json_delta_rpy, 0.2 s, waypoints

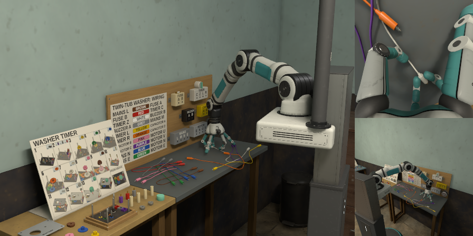R 554 -403 6, -7 3 -100, 93 -37 -7, 49, tips 0 -31 133, 112 -36 130, 15 30 130, -13 30 130, -112 -36 130. Base. Camera -268 1811 721, 42 -88 -22, -90 -43 0

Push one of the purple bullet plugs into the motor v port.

{"arm": {"position": {"x": -0.5, "y": -0.5, "z": 15.1}, "rotation": {"roll": 0.1, "pitch": -0.1, "yaw": 0.0}, "grip": 0.28, "thumb": {"thumb_x": 0.0, "thumb_y": 1.6, "thumb_z": -0.5}, "index": {"index_x": 1.1, "index_y": -0.4, "index_z": -1.5}, "middle": {"middle_x": 3.6, "middle_y": -4.0, "middle_z": 2.1}, "ring": {"ring_x": -4.1, "ring_y": -5.5, "ring_z": 2.1}, "little": {"little_x": -0.1, "little_y": -0.2, "little_z": 0.0}}}
